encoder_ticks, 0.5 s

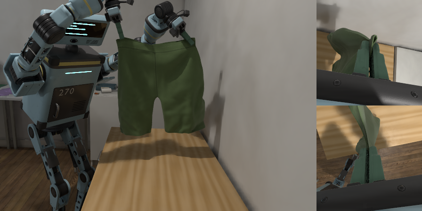R joints 152 4 -71 59 -73 109 26, 464 9 1379, 26 18 -95, 64 -77 2, 3. L joints 137 10 -59 38 47 -94 -121, 714 225 1370, 69 19 -70, 53 -79 31, 4. Torso joints 437. Base. Camera 1284 -823 1370, -56 79 -26, 81 59 6
3777,2097,1236,2725,1220,3293,2338,3,3610,2160,1373,2483,2577,982,672,4,437,0,0,2048

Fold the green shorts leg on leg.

3780,2101,1239,2736,1223,3293,2348,5,3607,2172,1375,2512,2578,970,682,5,437,-18,5,2048
